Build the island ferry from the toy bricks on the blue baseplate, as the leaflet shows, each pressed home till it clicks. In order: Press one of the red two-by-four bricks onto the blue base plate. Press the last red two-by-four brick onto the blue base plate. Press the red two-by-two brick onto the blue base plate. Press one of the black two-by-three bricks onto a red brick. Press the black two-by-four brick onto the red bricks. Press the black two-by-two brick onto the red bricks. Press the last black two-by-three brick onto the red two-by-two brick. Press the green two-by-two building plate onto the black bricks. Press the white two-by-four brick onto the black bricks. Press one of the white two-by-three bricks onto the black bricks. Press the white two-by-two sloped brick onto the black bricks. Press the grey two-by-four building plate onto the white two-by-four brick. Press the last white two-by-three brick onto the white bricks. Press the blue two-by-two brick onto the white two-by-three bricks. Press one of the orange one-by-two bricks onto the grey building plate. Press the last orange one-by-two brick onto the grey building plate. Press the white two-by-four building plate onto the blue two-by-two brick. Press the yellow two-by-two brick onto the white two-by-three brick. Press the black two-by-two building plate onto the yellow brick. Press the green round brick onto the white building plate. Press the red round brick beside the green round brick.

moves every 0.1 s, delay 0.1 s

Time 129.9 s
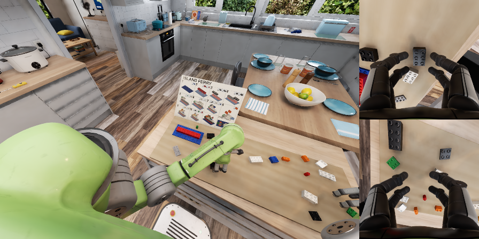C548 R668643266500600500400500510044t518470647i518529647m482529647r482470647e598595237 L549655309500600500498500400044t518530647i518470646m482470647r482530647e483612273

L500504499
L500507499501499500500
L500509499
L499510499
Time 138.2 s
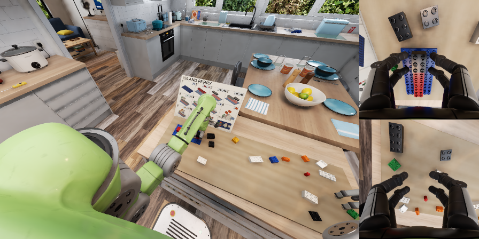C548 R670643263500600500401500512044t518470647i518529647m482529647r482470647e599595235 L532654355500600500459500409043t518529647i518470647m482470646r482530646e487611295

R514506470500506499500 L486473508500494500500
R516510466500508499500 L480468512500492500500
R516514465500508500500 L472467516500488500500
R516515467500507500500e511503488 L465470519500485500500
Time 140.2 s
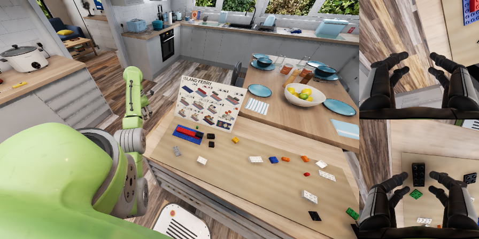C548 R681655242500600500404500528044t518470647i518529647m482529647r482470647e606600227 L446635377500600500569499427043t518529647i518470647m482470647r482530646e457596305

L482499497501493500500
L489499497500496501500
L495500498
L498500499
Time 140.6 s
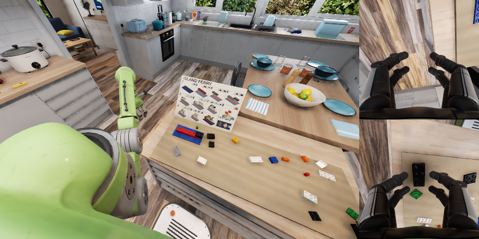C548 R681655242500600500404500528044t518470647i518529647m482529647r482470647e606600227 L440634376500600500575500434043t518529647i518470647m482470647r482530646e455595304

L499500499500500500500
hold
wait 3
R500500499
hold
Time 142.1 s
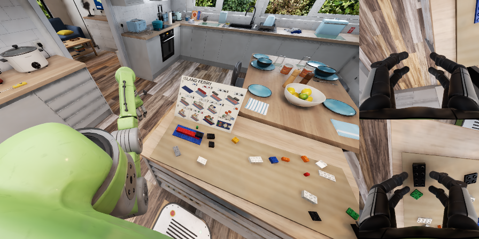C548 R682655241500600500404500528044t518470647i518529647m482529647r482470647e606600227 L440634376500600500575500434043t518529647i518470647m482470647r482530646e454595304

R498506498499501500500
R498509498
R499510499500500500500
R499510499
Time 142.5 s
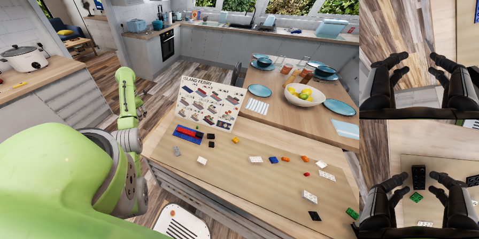C548 R681659241500600500404500529044t518470647i518529647m482529647r482470647e606602227 L440634376500600500575500434043t518529647i518470647m482470647r482530646e454595304

R499509499t500503500i500497500m500497500r500503500
R499507499t500508500i500491500m500491500r500509500
R499504499t500512500i500488500m500488500r500512500
R500501499500500499500t500509500i500492500m500492500r500508500
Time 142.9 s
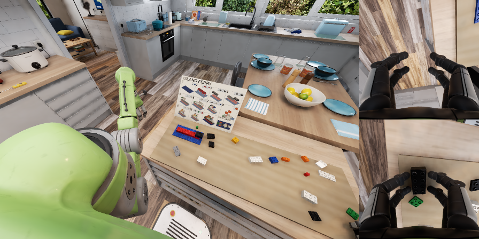C548 R681662241500600500404500529033t518476647i518524647m482524647r482475647e605604227 L440634376500600500575500434043t518529647i518470647m482470647r482530646e454595304

R499500499t500507498i500488496m500488496r500512496
Rt500517492i500473487m500473487r500526488
Rt500526487i500462479m500462479r500537480
Rt500526487r500537480
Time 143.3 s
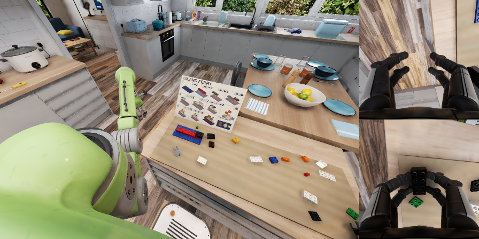C548 R681663241500600500404500529025t518479646i518520646m482520646r482479646e605604226 L440634376500600500575500434043t518529647i518470647m482470647r482530646e454595304

Rr500537479
Ri500463480m500463480
Rr500537480
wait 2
R499496500
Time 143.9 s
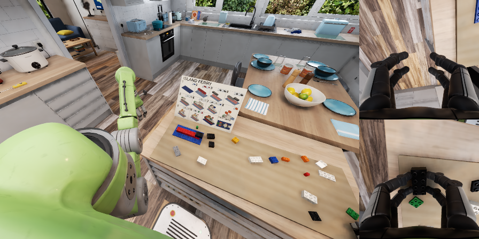C548 R681662241500600500404500529025t518480646i518520646m482520646r482480646e605604226 L440634376500600500575500434043t518529647i518470647m482470647r482530646e454595304

R497492501
R492486505500498500500
R487481509500496500500
R480477515500495500500
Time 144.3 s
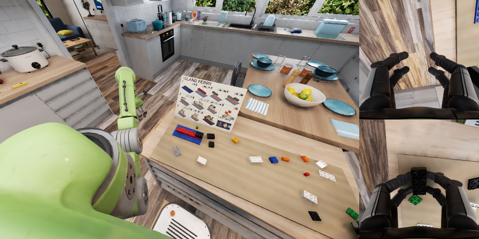C548 R679659242501600500404501527025t518480646i518520646m482520646r482480646e603603227 L439634376500600500575500434043t518529647i518470647m482470647r482530646e454595304

R474476521500494500500
R466478527500491501500 L499500500
R460481531500489501500
R456486534500489501500
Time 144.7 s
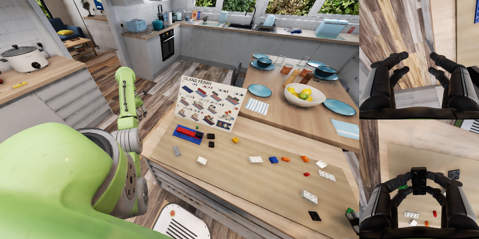C548 R668650251501600500401501517025t518480646i518520646m482520646r482480646e593601230 L440634376500600500575500434043t518529647i518470647m482470647r482530646e454595304

R454491536500488501500
R453496536500488501500
R453499536500488502500
R453501535500488502500
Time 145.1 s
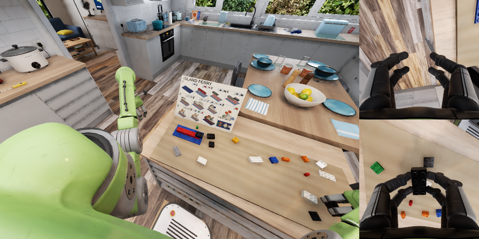C548 R650646266502600500400502501025t518480646i518520646m482520646r482480646e581602232 L440635376500600500575500434043t518529647i518470647m482470647r482530646e455595304

R454501536500488501500
R453501536500488501500
R453501535500487501500
R453502535500487501500
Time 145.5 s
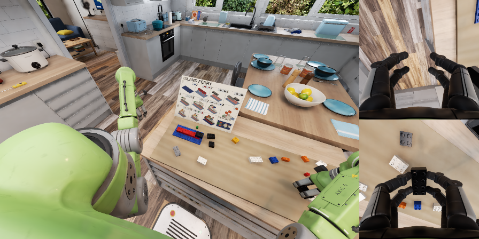C548 R631646281501600499401501484025t518480646i518520646m482520646r482480646e572607235 L440635376500600500575500434043t518529647i518470647m482470647r482530646e455595304

R453503535500488501500
R453502534500488501500
R453501534501488501500
R453499534501488501500
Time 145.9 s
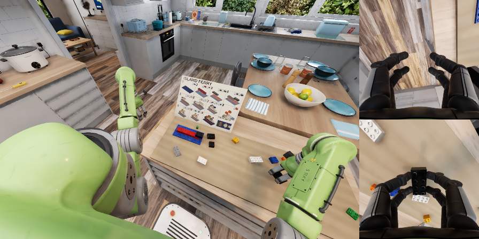C548 R614647294501600499405501469025t518480646i518520646m482520646r482480646e568608237 L440635376500600500575500434043t518529647i518470647m482470647r482530646e455595304

R453498534501488501500
R454497534501488501500
R453498533500488501500
R453499533500488501500
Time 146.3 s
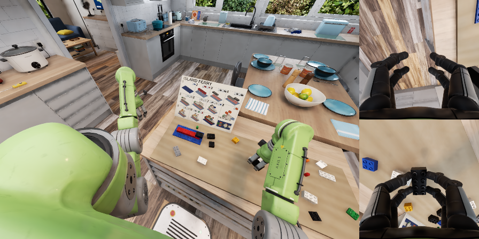C548 R593647310501600499413501451025t518480646i518520646m482520646r482480646e562608244 L440635376500600500575500434043t518529647i518470647m482470647r482530646e455595304

R453499533501488501500
R453499533501488501500
R453499533501488501500
R453500533501488501500e487493526
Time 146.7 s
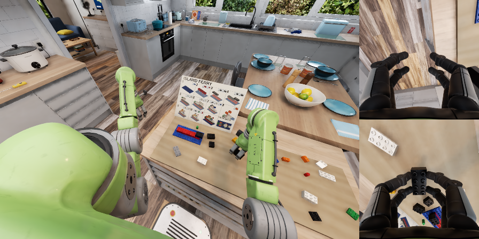C548 R576647322501600499421500438025t518480646i518520646m482520646r482480646e559608251 L440635376500600500575500434043t518529647i518470647m482470647r482530646e455595304

R454500533501488501500e486490526
R453499533501488501500
R453499532501488501500
R453499532502488500500
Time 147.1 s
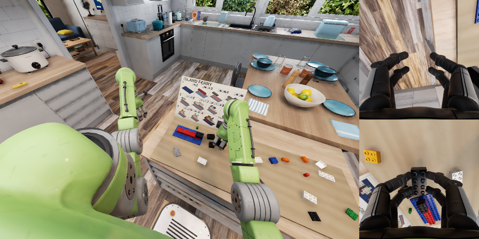C548 R556648336500600498433499426025t518480646i518520646m482520646r482480646e553605262 L440636376500600500575500434043t518529647i518470647m482470647r482530646e455596304

R453499532502488500500
R454499532502489501500
R455499530501489501500
R460499526501490501500
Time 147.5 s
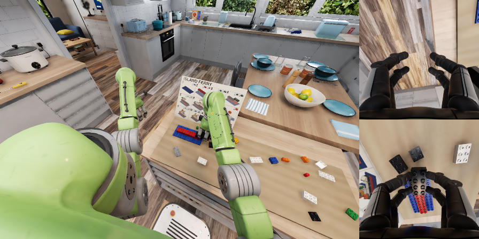C548 R535648351501600499448499415025t518480646i518520646m482520646r482480646e543599278 L440635376500600500575500434043t518529647i518470647m482470647r482530646e455596303

R467499522502491501500
R475502517502493501500
R482506513502495501500
R489508507
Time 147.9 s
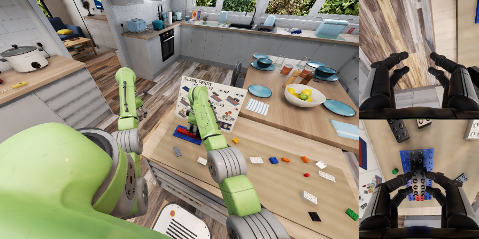C548 R521649360501600499458499409025t518480646i518520646m482520646r482480646e537595286 L440635375500600500575500434043t518529647i518470647m482470647r482530646e455596303

R495508503
R499508501
R501508500501499500500
R502506498
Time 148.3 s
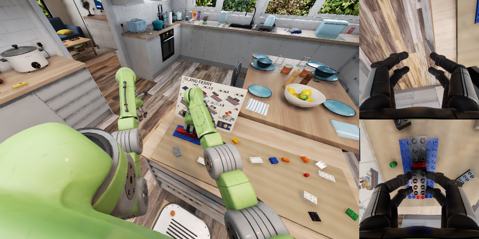C548 R519652362500600500460500409025t518480646i518520646m482520646r482480646e536596287 L440635376500600500575500434043t518529647i518470647m482470647r482530646e455596303

R501503498
hold
hold
R501499498
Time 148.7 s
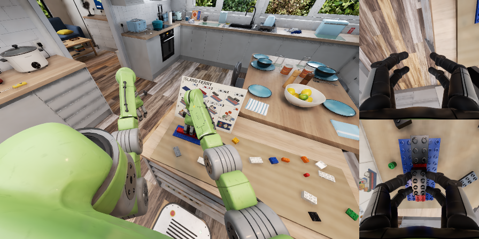C548 R519654362500600500460500408025t518480646i518520646m482520646r482480646e536597286 L440635376500600500575500434043t518529647i518470647m482470647r482530646e455596303

hold
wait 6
R502499498
hold
hold
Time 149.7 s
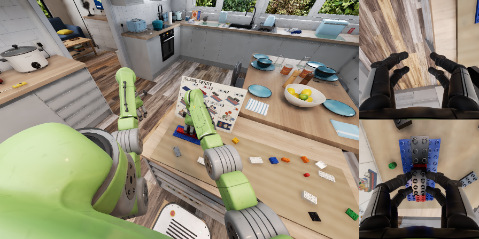C548 R519654362500600500460500408025t518480646i518520646m482520646r482480646e536597286 L440635376500600500575500434043t518529647i518470647m482470647r482530646e455596303

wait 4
R501500497
R502501496500501500500
R503501495
R503502495
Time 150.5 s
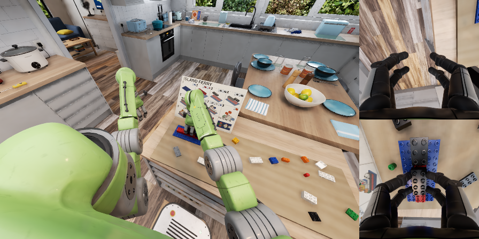C548 R520654361500600500460500409025t518480646i518520646m482520646r482480646e536598285 L440635376500600500575500434043t518529647i518470647m482470647r482530646e455596303

R502502496
R502501497
R502501497
hold
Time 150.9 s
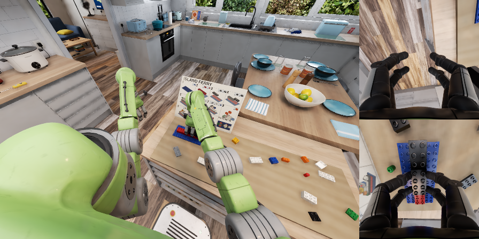C548 R521655361500600500460500409025t518480646i518520646m482520646r482480646e537599285 L440635376500600500575500434043t518529647i518470647m482470647r482530646e455596303

R500501498
R500501498
hold
R500500498
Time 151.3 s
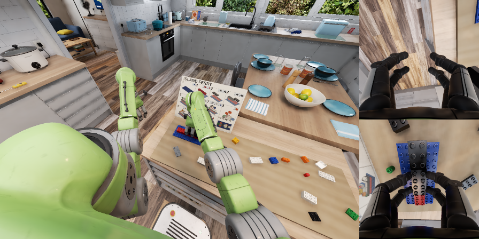C548 R521656360500600500460500409025t518480646i518520646m482520646r482480646e537599285 L440635376500600500575500434043t518529647i518470647m482470647r482530646e455596303

hold
R501500498
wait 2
R501501499
hold
R501502498
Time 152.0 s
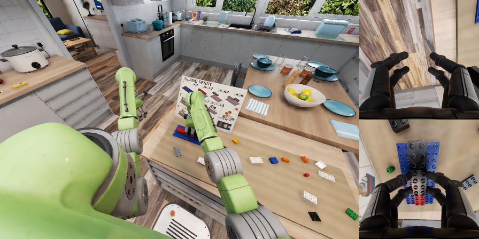C548 R521656361500600500460500408025t518480646i518520646m482520646r482480646e537599285 L440635376500600500575500434043t518529647i518470647m482470647r482530646e455596303

R501504498
R501509498
R501513498
R501518497
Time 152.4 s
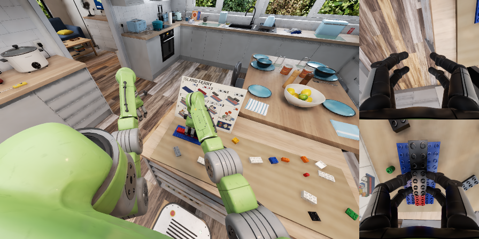C548 R521657362500600501460501408025t518480645i518521646m482521646r482480646e537600286 L440635376500600500575500434043t518529647i518470647m482470647r482530646e455596304

R501522498
hold
R501519497
hold
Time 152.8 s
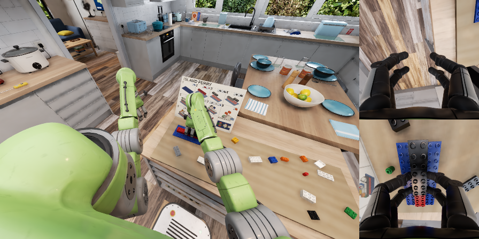C548 R521658363500600502460501408025t518480645i518521645m482521645r482480645e537600287 L440635377500600500575500434043t518529647i518470647m482470647r482530646e455596306

hold
hold
R501514497
R501510497t500519492i500471487m500471487r500528487
R501506497t500507498i500489497m500489497r500511497
